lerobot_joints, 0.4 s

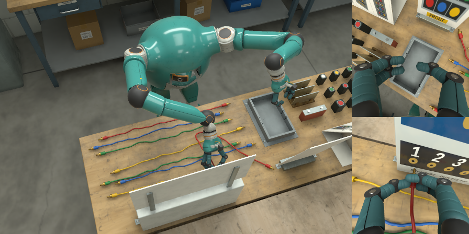R joints 139 44 -108 94 -118 61 -11, 681 -33 973, 76 -2 -65, 16 -96 22, 0, tips 0 -8 129, 12 -1 128, -12 17 132. L joints 113 85 -50 110 -96 115 -20, 510 345 1092, 35 31 -89, 42 -89 -15, 22, tips 0 20 130, 12 -19 131, -12 -19 131. Torso joints 385. Base. Camera 1146 -378 2390, -47 16 -87, 31 95 0
{"right_j1.pos": 139.1, "right_j2.pos": 43.8, "right_j3.pos": -107.8, "right_j4.pos": 94.1, "right_j5.pos": -118.2, "right_j6.pos": 60.9, "right_j7.pos": -11.3, "right_grip.pos": 0, "right_thumb_x.pos": 0.0, "right_thumb_y.pos": -8.2, "right_thumb_z.pos": 129.3, "right_index_x.pos": 11.5, "right_index_y.pos": -0.7, "right_index_z.pos": 128.5, "right_middle_x.pos": -11.5, "right_middle_y.pos": 17.3, "right_middle_z.pos": 132.1, "left_j1.pos": 113.1, "left_j2.pos": 84.8, "left_j3.pos": -49.5, "left_j4.pos": 109.9, "left_j5.pos": -96.3, "left_j6.pos": 115.4, "left_j7.pos": -20.4, "left_grip.pos": 17, "left_thumb_x.pos": 0.0, "left_thumb_y.pos": 19.9, "left_thumb_z.pos": 129.8, "left_index_x.pos": 11.5, "left_index_y.pos": -18.8, "left_index_z.pos": 130.7, "left_middle_x.pos": -11.5, "left_middle_y.pos": -18.8, "left_middle_z.pos": 130.7, "t1.pos": 384.6, "forward.pos": 0.0, "left.pos": 0.0, "turn_left.pos": 0.0}

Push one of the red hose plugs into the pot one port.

{"right_j1.pos": 138.6, "right_j2.pos": 43.1, "right_j3.pos": -107.7, "right_j4.pos": 93.2, "right_j5.pos": -118.6, "right_j6.pos": 60.7, "right_j7.pos": -11.1, "right_grip.pos": 0, "right_thumb_x.pos": 0.0, "right_thumb_y.pos": 0.1, "right_thumb_z.pos": 123.8, "right_index_x.pos": 11.5, "right_index_y.pos": -3.7, "right_index_z.pos": 126.4, "right_middle_x.pos": -11.5, "right_middle_y.pos": 6.6, "right_middle_z.pos": 127.1, "left_j1.pos": 113.1, "left_j2.pos": 84.8, "left_j3.pos": -49.5, "left_j4.pos": 109.8, "left_j5.pos": -96.3, "left_j6.pos": 115.4, "left_j7.pos": -20.4, "left_grip.pos": 18, "left_thumb_x.pos": 0.0, "left_thumb_y.pos": 20.1, "left_thumb_z.pos": 129.8, "left_index_x.pos": 11.5, "left_index_y.pos": -19.5, "left_index_z.pos": 130.4, "left_middle_x.pos": -11.5, "left_middle_y.pos": -19.5, "left_middle_z.pos": 130.4, "t1.pos": 384.8, "forward.pos": 0.0, "left.pos": 0.0, "turn_left.pos": 0.0}
